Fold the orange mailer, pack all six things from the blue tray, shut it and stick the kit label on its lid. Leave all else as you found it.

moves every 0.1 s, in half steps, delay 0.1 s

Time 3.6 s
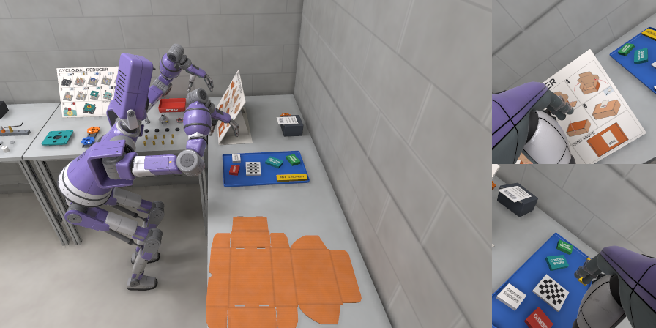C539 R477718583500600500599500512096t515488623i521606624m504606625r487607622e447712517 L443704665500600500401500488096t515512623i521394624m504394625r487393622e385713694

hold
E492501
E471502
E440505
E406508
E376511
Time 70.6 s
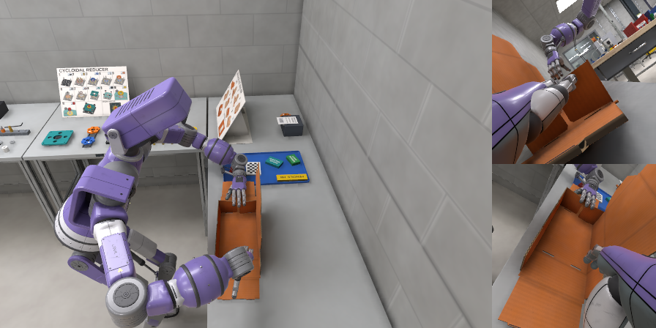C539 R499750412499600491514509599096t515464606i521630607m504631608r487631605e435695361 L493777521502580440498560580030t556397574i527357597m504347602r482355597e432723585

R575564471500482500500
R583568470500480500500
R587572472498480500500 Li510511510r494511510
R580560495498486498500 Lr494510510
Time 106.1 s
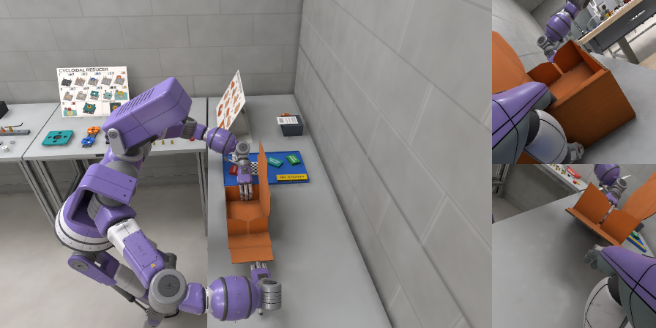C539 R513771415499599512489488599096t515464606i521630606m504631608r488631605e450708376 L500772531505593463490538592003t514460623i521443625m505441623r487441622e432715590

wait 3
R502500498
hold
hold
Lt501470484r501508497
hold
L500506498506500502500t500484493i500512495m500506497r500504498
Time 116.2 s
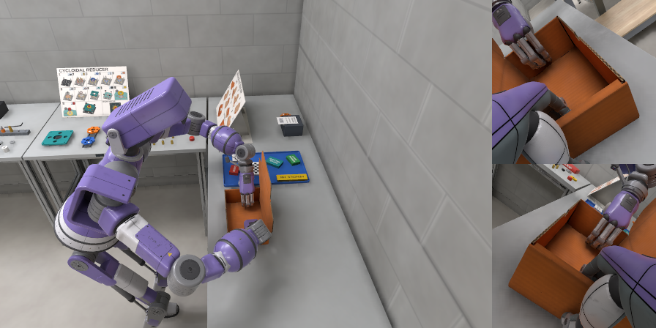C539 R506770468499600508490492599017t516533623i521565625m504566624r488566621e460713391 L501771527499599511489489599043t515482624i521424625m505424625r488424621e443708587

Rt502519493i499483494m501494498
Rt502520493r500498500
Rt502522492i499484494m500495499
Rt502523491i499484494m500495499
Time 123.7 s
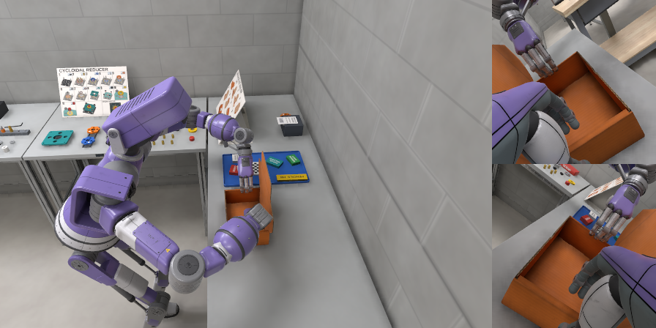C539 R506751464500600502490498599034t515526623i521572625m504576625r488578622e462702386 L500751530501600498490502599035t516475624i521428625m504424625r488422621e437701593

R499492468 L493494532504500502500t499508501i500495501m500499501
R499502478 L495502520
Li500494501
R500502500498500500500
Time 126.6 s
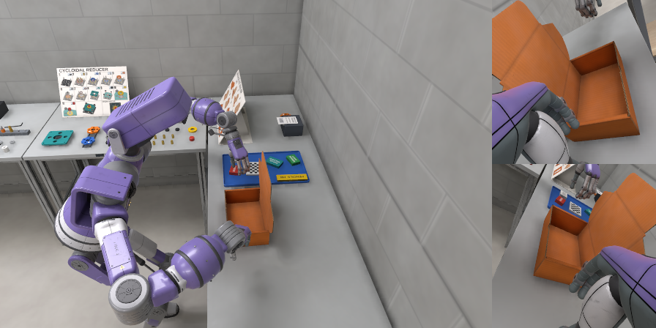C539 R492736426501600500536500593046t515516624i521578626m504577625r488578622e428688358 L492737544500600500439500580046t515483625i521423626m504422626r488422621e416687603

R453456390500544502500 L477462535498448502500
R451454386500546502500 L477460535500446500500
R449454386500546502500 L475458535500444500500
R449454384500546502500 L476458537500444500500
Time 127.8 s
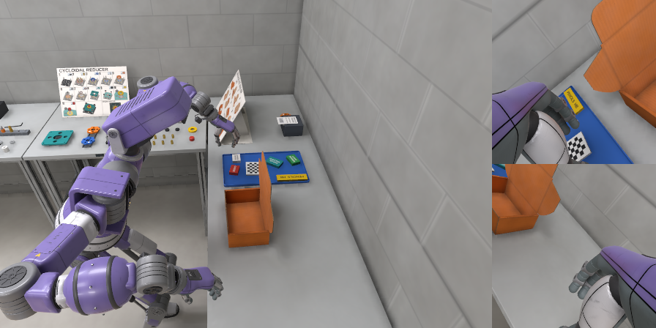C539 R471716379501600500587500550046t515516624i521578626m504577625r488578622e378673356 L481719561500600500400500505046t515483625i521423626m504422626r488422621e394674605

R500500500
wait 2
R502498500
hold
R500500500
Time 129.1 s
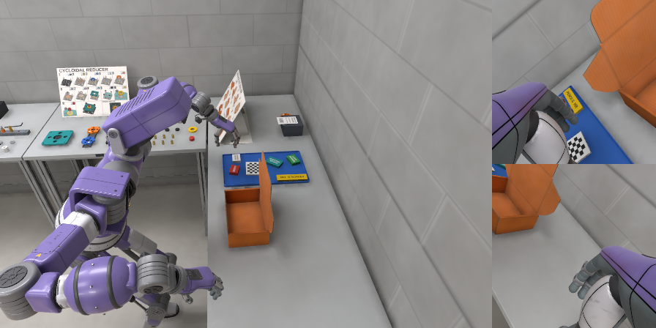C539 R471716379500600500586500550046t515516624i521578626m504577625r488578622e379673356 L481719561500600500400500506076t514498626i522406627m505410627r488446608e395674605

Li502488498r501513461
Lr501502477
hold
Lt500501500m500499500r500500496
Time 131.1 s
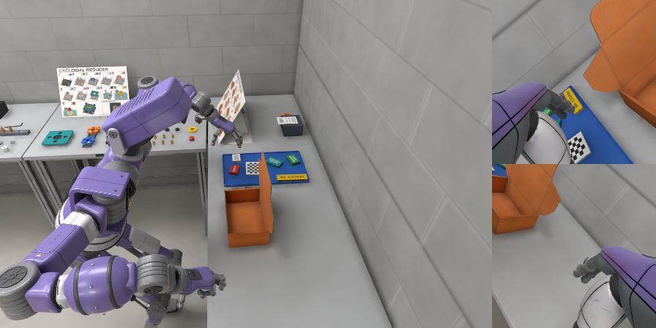C539 R471716378500600500587500550096t515488623i524606624m506606626r490540566e377673358 L482719561500600500400500506096t515512623i524394624m506394625r490460566e396674606

B502523478
B502528473
B502532469
B503535465
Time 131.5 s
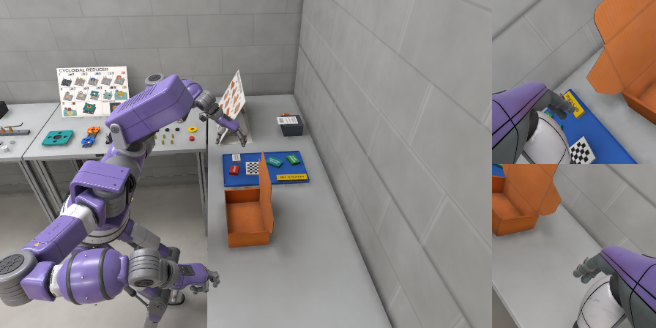C539 R465716383500600500590500544096t515488623i524606624m506606626r490540566e369673369 L488719564500600500401500513096t515512623i524394624m506394625r490460566e406674616

B503536464
B503536464
B503535465
B503533468
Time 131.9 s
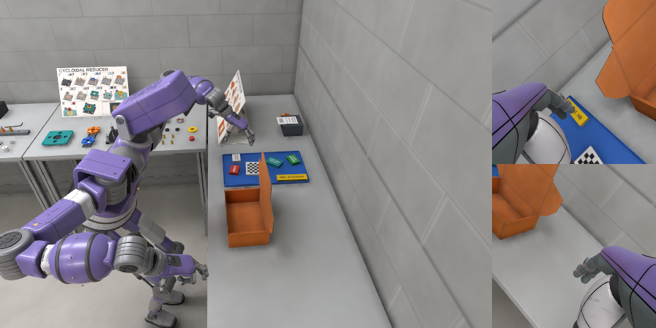C539 R456716390500600500594500534096t515488623i524606624m506606626r490540566e359673386 L498719568500600500403500523096t515512623i524394624m506394625r490460566e422674628

B502528472
B502523477
B501517482
B501511489
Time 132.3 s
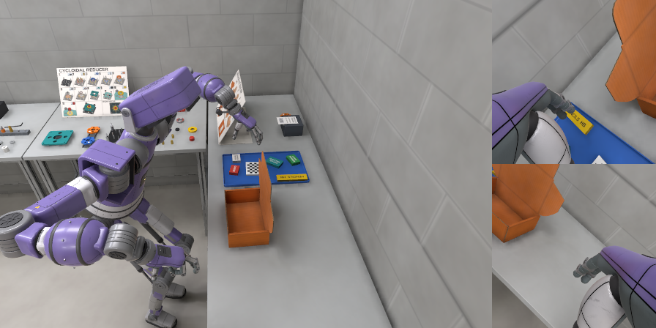C539 R450716396500600500596500527096t515488623i524606624m506606626r490540566e354673398 L505719570500600500405500531096t515512623i524394624m506394625r490460566e433674635

B500505495
hold
hold
hold
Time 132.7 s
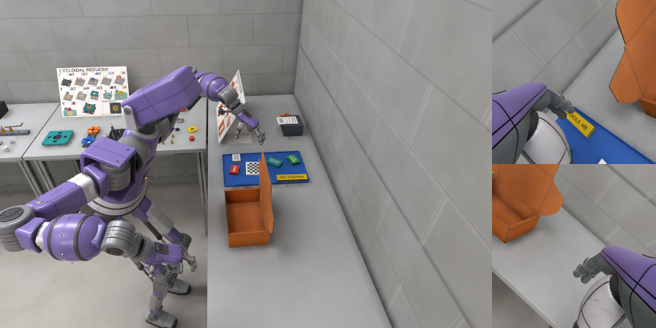C539 R449716397500600500597500526096t515488623i524606624m506606626r490540566e353673400 L507719570500600500405500532096t515512623i524394624m506394625r490460566e434674635

hold
hold
hold
hold
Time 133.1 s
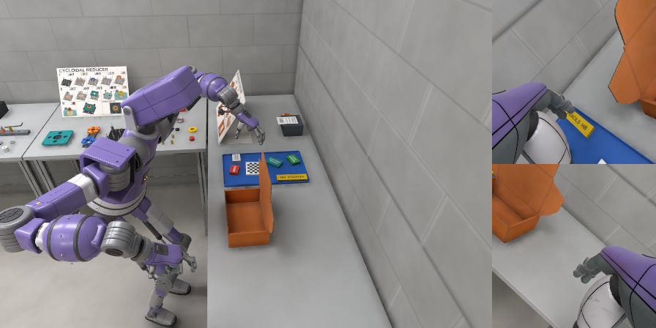C539 R449716397500600500597500526096t515488623i524606624m506606626r490540566e353673400 L507719570500600500405500532096t515512623i524394624m506394625r490460566e434674635

R500508500e501494502 L500508500e500500500
R500524500501500502500e502492506 L500524500501500502500e499502498
R500542500e502498508 L500542500e499508496
R500552500e503506510 L499554498e496510495
R500554500e501512510 L500552500e494508494
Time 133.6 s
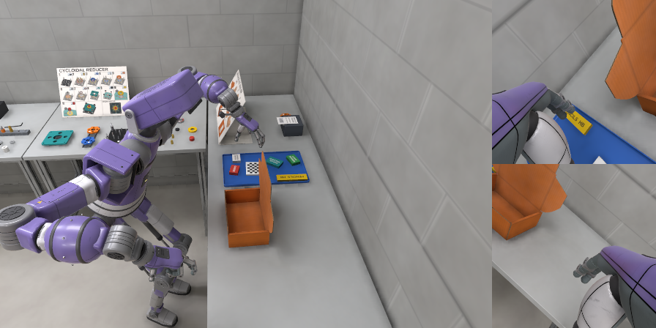C539 R449722397499600500597501526096t515488623i524606624m506606626r490540566e354673401 L507725570499600500405499532096t515512623i524394624m506394625r490460566e434675635

R500554500e502520508 L500552500e496510493
R500544500e502526506 L500544500e496512493
R500538500e502526506 L500540500e496512493
R500540500e500526506 L500540500e495510491
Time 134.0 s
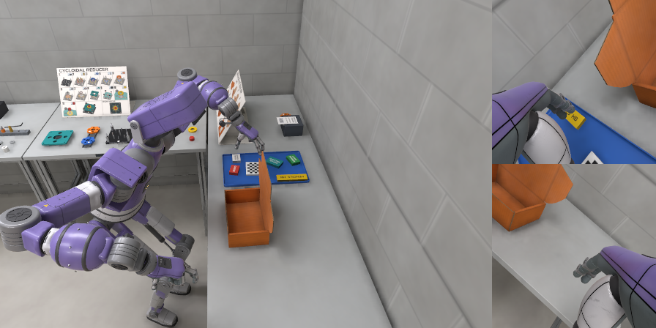C539 R449733397500600500597500526096t515488623i524606624m506606626r490540566e354677402 L507736570499600500405499532096t515512623i524394624m506394625r490460566e434678633

R500534500499500498500e500528506 L500534500499500498500e494506489
R500522500e498522507 L500520500e493496490
R500506500 Le495490491
hold
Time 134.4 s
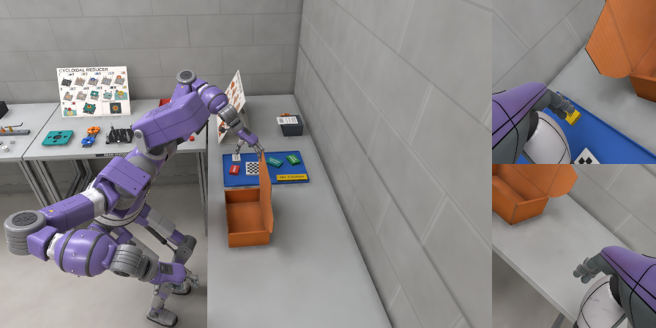C539 R449738397500600500597500526096t515488623i524606624m506606626r490540566e354682404 L507741570500600500405500532096t515512623i524394624m506394625r490460566e432677631

R500500500
hold
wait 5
E502499
E517495
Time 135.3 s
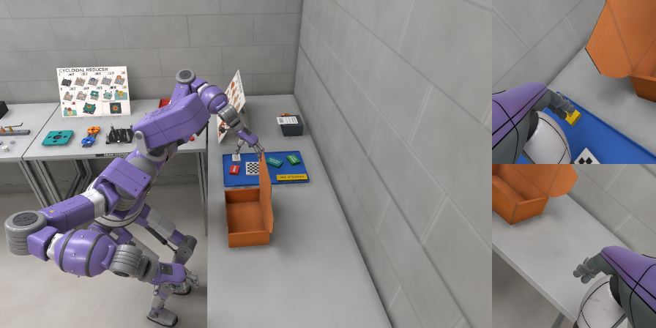C539 R449738397500600500597500526096t515488623i524606624m506606626r490540566e354682404 L507741570500600500405500532096t515512623i524394624m506394625r490460566e432677631

E546486
E582475
E612466
E630460
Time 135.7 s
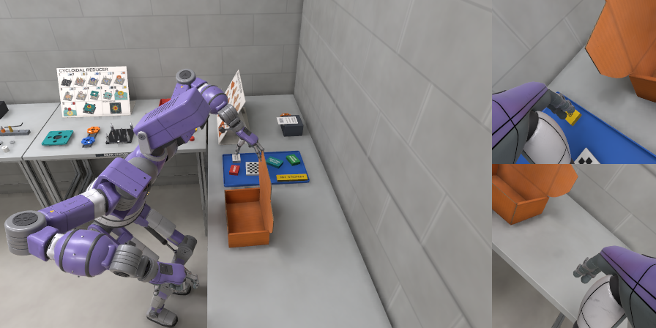C539 R449738397500600500597500526096t515488623i524606624m506606626r490540566e354682404 L507741570500600500405500532096t515512623i524394624m506394625r490460566e432677631

E632459
E618464
E588473
hold
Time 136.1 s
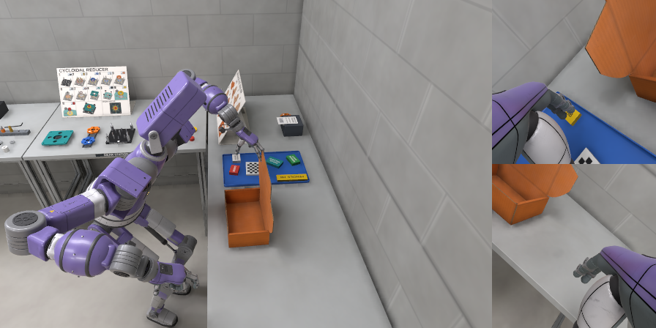C539 R449738397500600500597500526096t515488623i524606624m506606626r490540566e354682404 L507741570500600500405500532096t515512623i524394624m506394625r490460566e432677631

hold
hold
hold
hold
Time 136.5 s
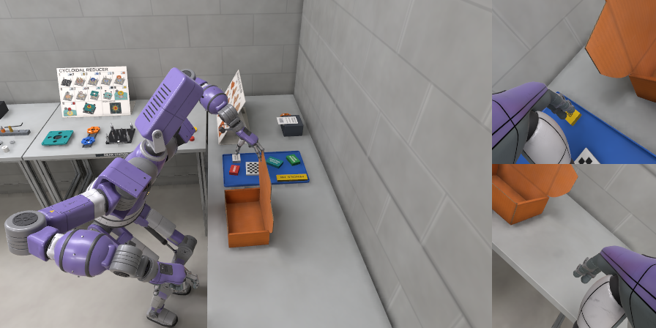C539 R449738397500600500597500526096t515488623i524606624m506606626r490540566e354682404 L507741570500600500405500532096t515512623i524394624m506394625r490460566e432677631

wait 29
L509516520500488500500t500497501i500503501m500503500
L520532540500476500500
L523546554500468500500m500503500
L522548556500466500500
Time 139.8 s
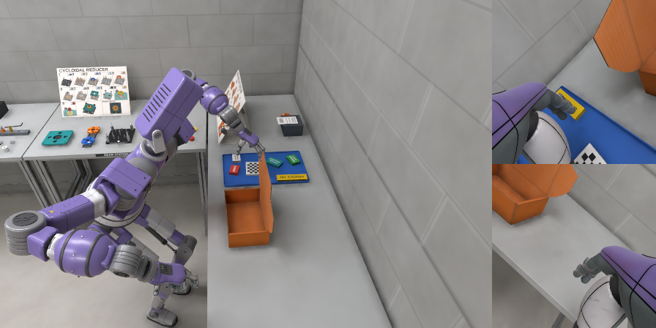C539 R449738397500600500597500526096t515488623i524606624m506606626r490540566e354682404 L509745575500600500402500522096t515510624i524396625m506396625r490460566e433678631

L521548555500466500500
L517540545500470500500
L511524528501482498500
L504508509
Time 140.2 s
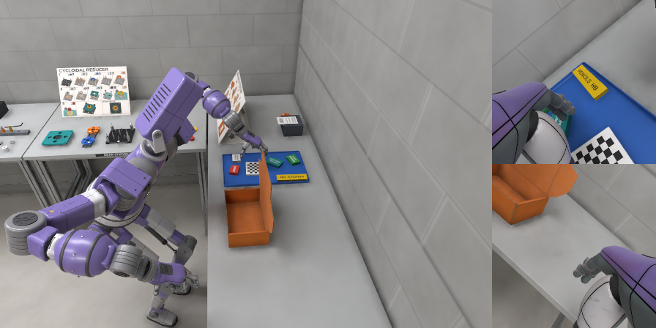C539 R449738397500600500597500526096t515488623i524606624m506606626r490540566e354682404 L513755586499600499400499499096t515509624i524397625m506397625r490460566e435680632

hold
L500500500500500500500
L500500500
hold
hold
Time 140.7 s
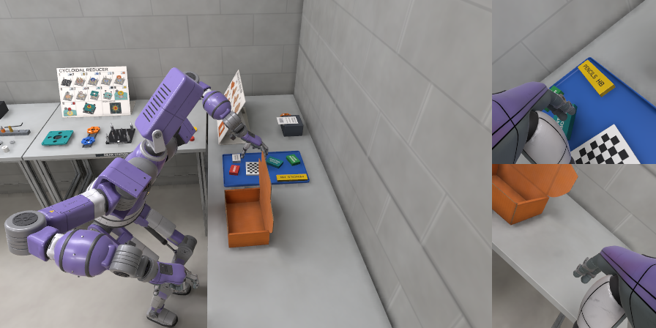C539 R449738397500600500597500526096t515488623i524606624m506606626r490540566e354682404 L513755586500600500400500499096t515509624i524397625m506397625r490460566e435680632

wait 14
L500518500
L501538498
L501552498
L498552499
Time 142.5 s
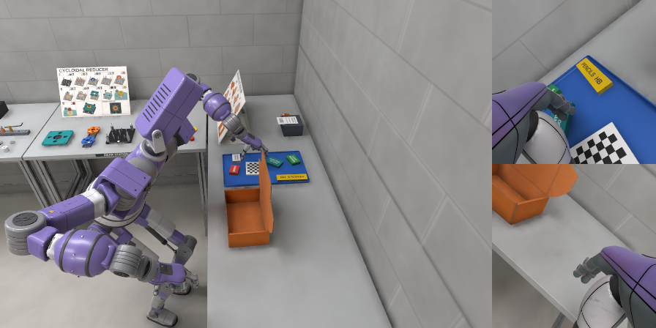C539 R449738397500600500597500526096t515488623i524606624m506606626r490540566e354682404 L513760586500600500400500499096t515509624i524397625m506397625r490460566e437684633

L496552500
L498548499
L500538500
L500526500
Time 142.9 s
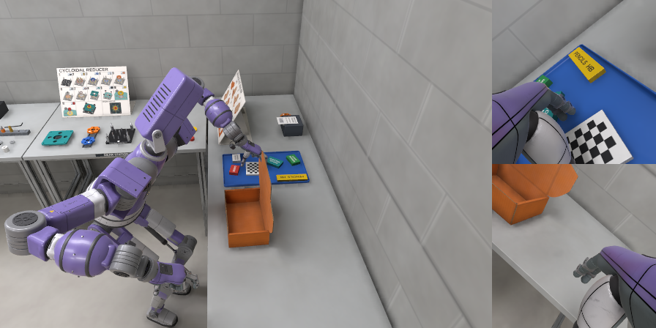C539 R449738397500600500597500526096t515488623i524606624m506606626r490540566e354682404 L513770586500600500400500499096t515509624i524397625m506397625r490460566e440689633

L498512499
L498504499
L500504500
hold
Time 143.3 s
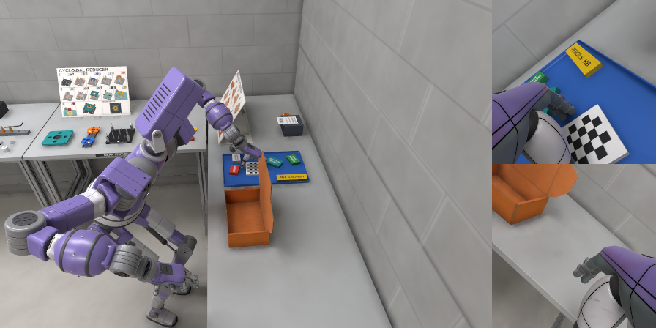C539 R449738397500600500597500526096t515488623i524606624m506606626r490540566e354682404 L513772586501600500400501499096t515509624i524397625m506397625r490460566e440690633

hold
Lm501500501
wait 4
Lt500497501i500502501m500501501
Lt500493500i500507500m500505500
Lt500493500i500506500
hold
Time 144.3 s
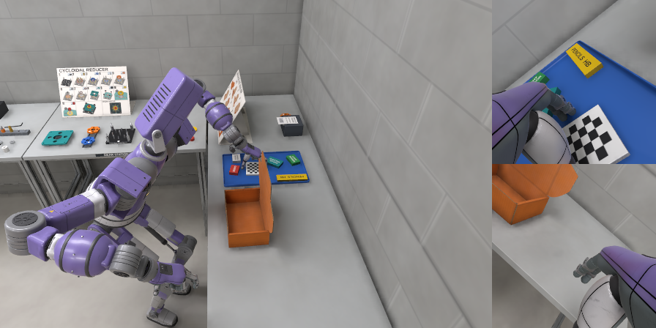C539 R449738397500600500597500526096t515488623i524606624m506606626r490540566e354682404 L513772586501600500400501498090t515505625i524402626m506398625r490460566e440690633

Lt500495500i500504500m500506500
Lt500493500i500506500
Lt500493500m500506500
Lt500493500i500505500m500506501
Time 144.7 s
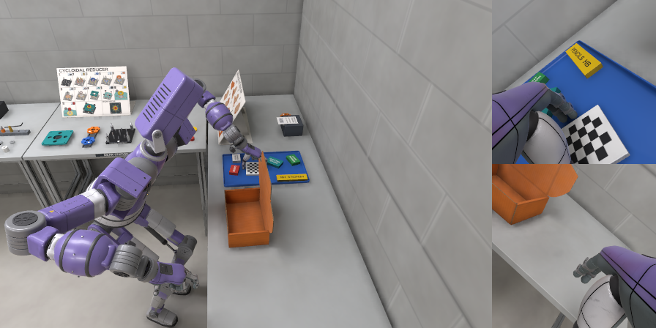C539 R449738397500600500597500526096t515488623i524606624m506606626r490540566e354682404 L513772586501600500400501499080t515499624i524408625m506402625r490460566e440690633

Lt500493500i500505500m500506501
Lt500498501i500501500m500506501
hold
Lm500506500
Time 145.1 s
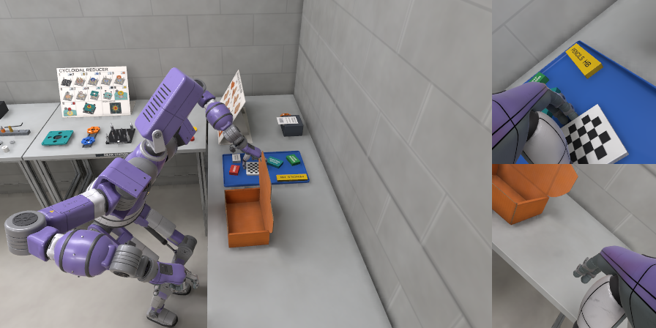C539 R449738397500600500597500526096t515488623i524606624m506606626r490540566e354682404 L513772586501600500400501499074t515497624i524409625m506406625r490460566e440690633

Lt499500500m500505500
Lt500501500m500505500
Lm500505500
hold
Lm500505500
Lt500495500i500503500m500502500
Lt500488500i499507500m500505500r500500497
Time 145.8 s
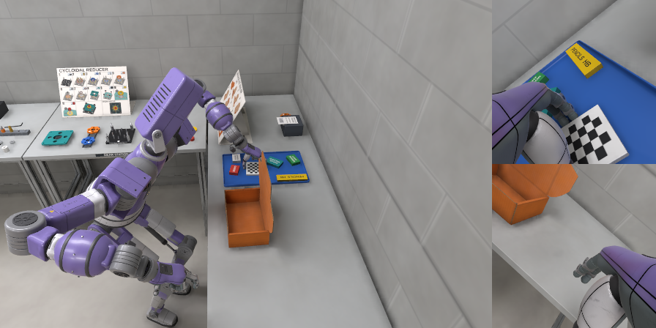C539 R449738397500600500597500526096t515488623i524606624m506606626r490540566e354682404 L513772586500600500400500499073t515498625i524410625m506410625r490460566e440690633

Lt501481500i499510501m500508500
Lm500509500r500500497
Lt501481499i499510500m500510499r500500497
Lm500510500
Lr500500497
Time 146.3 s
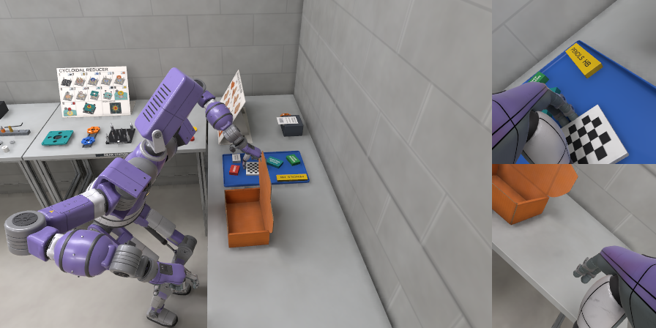C539 R449738397500600500597500526096t515488623i524606624m506606626r490540566e354682404 L513772586500600500400500499070t515496624i524411625m506411625r490459561e440690633

hold
Li500509500r500499497
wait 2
Lm500509499r500499498
hold
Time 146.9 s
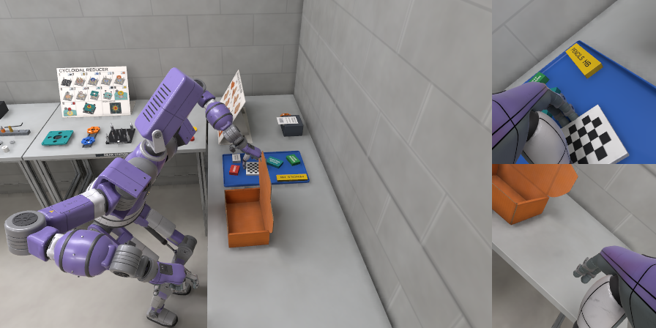C539 R449738397500600500597500526096t515488623i524606624m506606626r490540566e354682404 L513772586501600500400501499070t515496624i524411625m506411625r490458557e440690633

L498502499
L498496499
L498484499
L502460501
L502438501
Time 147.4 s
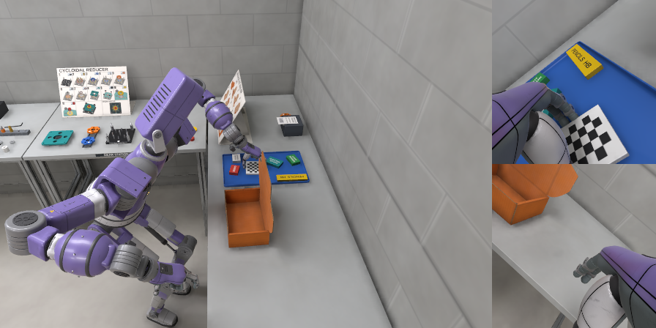C539 R449738397500600500597500526096t515488623i524606624m506606626r490540566e354682404 L513769586500600500400500498070t515496624i524411625m507411625r490458556e439687633

L498422492
L494414480
L493422458500498500500e498498499
L493442438
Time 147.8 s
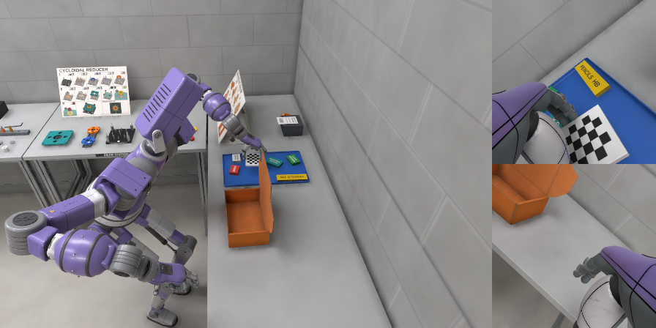C539 R449738397500600500597500526096t515488623i524606624m506606626r490540566e354682404 L512752581500600500400500498070t515496624i524411625m507411625r490458556e436682632

L498464419
L503482410500498500500
L505490403499496502500e616674470
L503494394e633670431
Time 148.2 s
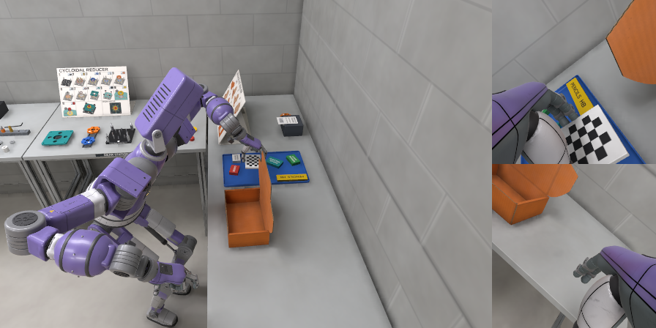C539 R449738397500600500597500526096t515488623i524606624m506606626r490540566e354681404 L512747564500600499400500496070t515496624i524411625m507411625r490458556e452706631

L500492381e639632397
L493496372501498498500e634582380
L489498364501496498500e626532370
L486500365e611492371
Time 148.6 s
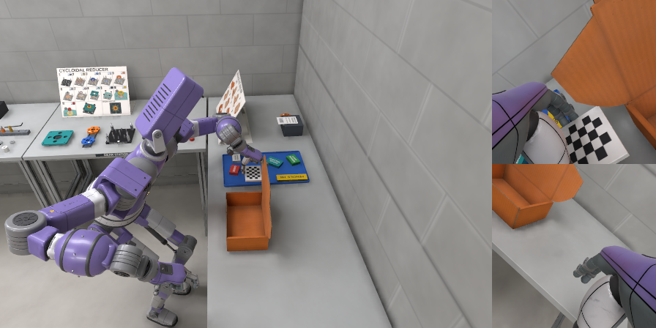C539 R449738397500600500597500526096t515488623i524606624m506606626r490540566e354682404 L511746538500600499400500494070t515496624i524411625m507411625r490458556e480725607

L482500368502498501500e595464375
L481502374e577448376
L481502376500498500500e561438380
L481504374e547432376
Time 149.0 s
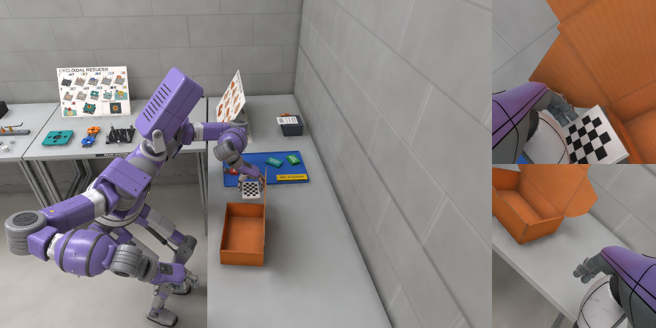C539 R449738397500600500597500526096t515488623i524606624m506606626r490540566e354682404 L507746511500600500400500492070t515496624i524411625m506411625r490458556e497715581

L481502374498498499500e531424372
L482502386498496499500e518428385
L488502408e505440407
L493500449e499468448
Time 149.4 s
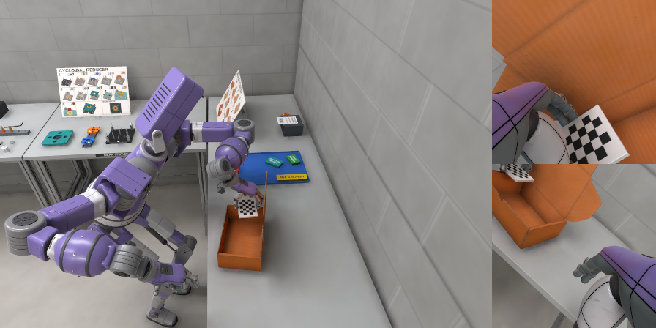C539 R449739397500600500597500526096t515488623i524606624m506606626r490540566e354682404 L504747488500600500401500490070t515496624i524411625m507411625r490458556e501701557

hold
L500500500499500502500
hold
hold
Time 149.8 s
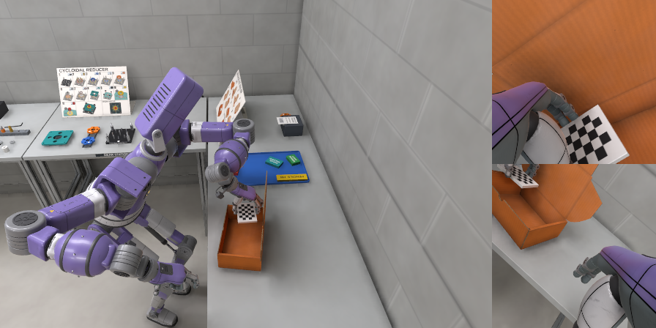C539 R449738397500600500597500526096t515488623i524606624m506606626r490540566e354681404 L504747486500600500401500490070t515496624i524411625m507411625r490458556e501700555

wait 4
Lt502481500m499509500r500499499
hold
hold
hold
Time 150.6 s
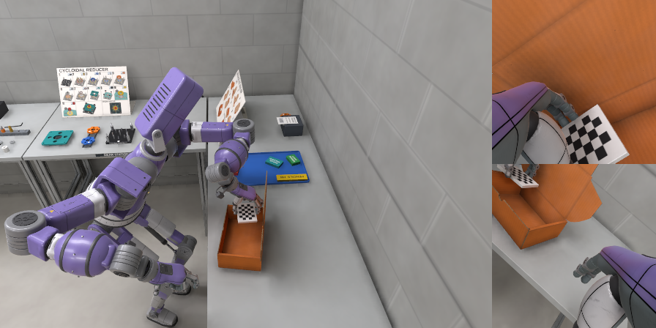C539 R449738397500600500597500526096t515488623i524606624m506606626r490540566e354681404 L504747486500600500401500490070t516496625i524411625m506411625r490457555e501700555

hold
hold
hold
hold
hold
hold
Lt500481499
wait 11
Lt499481499m500509499
hold
hold
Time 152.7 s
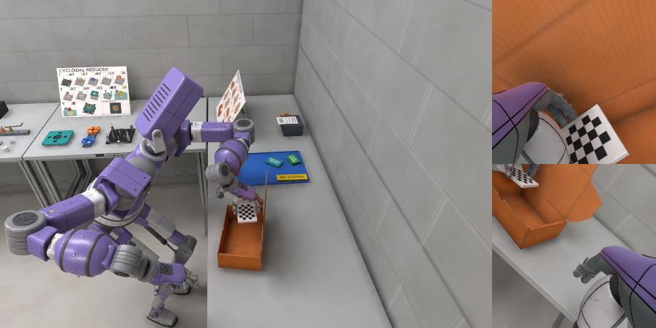C539 R449738397500600500597500526096t515488623i524606624m506606626r490540566e354681404 L504747486500600500401500490070t514496624i524411625m506411625r490457555e501700555

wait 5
Lt502481499
hold
hold
hold
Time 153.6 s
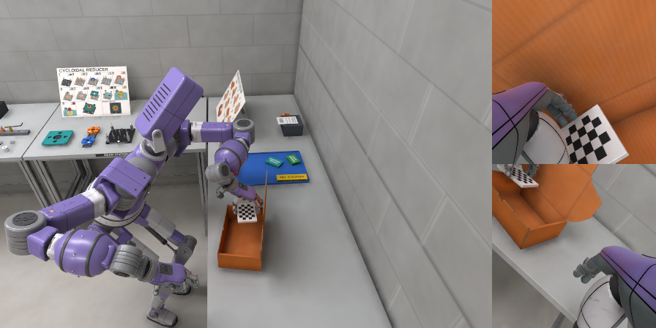C539 R449738397500600500597500526096t515488623i524606624m506606626r490540566e354681404 L504747486500600500401500490070t515496624i524411625m506411625r490457555e501700555

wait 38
L495500474500506500500e497476477
L490500447500512500500e494454459
L485500421500518500500e488454434
L483502408500520500500e486480426
